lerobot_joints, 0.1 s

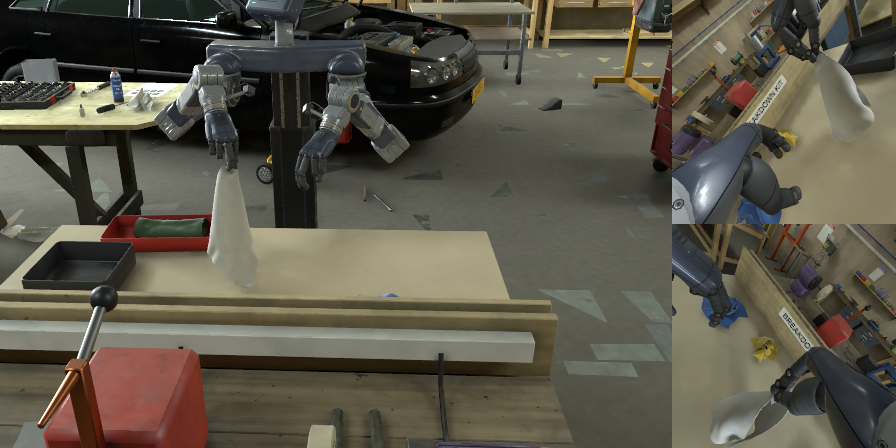R joints 15 88 -49 59 57 -87 10, 656 -79 1154, 0 0 -100, 91 42 0, 0, tips 15 41 125, 26 46 124, 8 51 125, -10 43 56, -22 42 51. L joints 26 73 -44 76 58 -85 -2, 623 129 1099, 7 -5 -100, -83 55 -9, 50, tips 15 -13 124, 25 -80 126, 7 -78 126, -10 -41 64, -21 -39 59. Torso joints 591. Base. Camera 2263 274 1744, -90 -4 -43, -4 100 -1
{"right_j1.pos": 14.5, "right_j2.pos": 88.4, "right_j3.pos": -48.8, "right_j4.pos": 59.2, "right_j5.pos": 57.2, "right_j6.pos": -86.8, "right_j7.pos": 9.6, "right_grip.pos": 0, "right_thumb_x.pos": 15.2, "right_thumb_y.pos": 41.4, "right_thumb_z.pos": 124.8, "right_index_x.pos": 25.7, "right_index_y.pos": 46.1, "right_index_z.pos": 124.3, "right_middle_x.pos": 8.4, "right_middle_y.pos": 51.3, "right_middle_z.pos": 124.9, "right_ring_x.pos": -9.8, "right_ring_y.pos": 42.6, "right_ring_z.pos": 55.7, "right_little_x.pos": -22.0, "right_little_y.pos": 41.7, "right_little_z.pos": 50.9, "left_j1.pos": 26.4, "left_j2.pos": 72.7, "left_j3.pos": -43.9, "left_j4.pos": 76.3, "left_j5.pos": 57.6, "left_j6.pos": -84.8, "left_j7.pos": -2.2, "left_grip.pos": 52, "left_thumb_x.pos": 15.2, "left_thumb_y.pos": -13.3, "left_thumb_z.pos": 124.1, "left_index_x.pos": 24.8, "left_index_y.pos": -79.6, "left_index_z.pos": 126.2, "left_middle_x.pos": 6.6, "left_middle_y.pos": -77.6, "left_middle_z.pos": 125.7, "left_ring_x.pos": -10.1, "left_ring_y.pos": -40.9, "left_ring_z.pos": 64.1, "left_little_x.pos": -21.5, "left_little_y.pos": -39.2, "left_little_z.pos": 59.1, "t1.pos": 591.2, "forward.pos": 0.0, "left.pos": 0.0, "turn_left.pos": 0.0}

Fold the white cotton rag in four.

{"right_j1.pos": 14.1, "right_j2.pos": 90.6, "right_j3.pos": -48.0, "right_j4.pos": 61.6, "right_j5.pos": 57.1, "right_j6.pos": -90.3, "right_j7.pos": 13.5, "right_grip.pos": 0, "right_thumb_x.pos": 18.8, "right_thumb_y.pos": 70.8, "right_thumb_z.pos": 110.4, "right_index_x.pos": 19.3, "right_index_y.pos": 35.4, "right_index_z.pos": 119.1, "right_middle_x.pos": 4.6, "right_middle_y.pos": 38.0, "right_middle_z.pos": 117.4, "right_ring_x.pos": -9.9, "right_ring_y.pos": 42.1, "right_ring_z.pos": 55.9, "right_little_x.pos": -21.6, "right_little_y.pos": 41.7, "right_little_z.pos": 50.9, "left_j1.pos": 30.5, "left_j2.pos": 67.9, "left_j3.pos": -43.3, "left_j4.pos": 85.6, "left_j5.pos": 58.7, "left_j6.pos": -86.1, "left_j7.pos": -3.0, "left_grip.pos": 53, "left_thumb_x.pos": 15.3, "left_thumb_y.pos": -13.4, "left_thumb_z.pos": 123.9, "left_index_x.pos": 23.8, "left_index_y.pos": -79.6, "left_index_z.pos": 125.2, "left_middle_x.pos": 6.5, "left_middle_y.pos": -79.1, "left_middle_z.pos": 125.8, "left_ring_x.pos": -10.1, "left_ring_y.pos": -40.9, "left_ring_z.pos": 65.4, "left_little_x.pos": -20.8, "left_little_y.pos": -38.9, "left_little_z.pos": 59.2, "t1.pos": 591.3, "forward.pos": 0.1, "left.pos": -0.2, "turn_left.pos": 0.0}
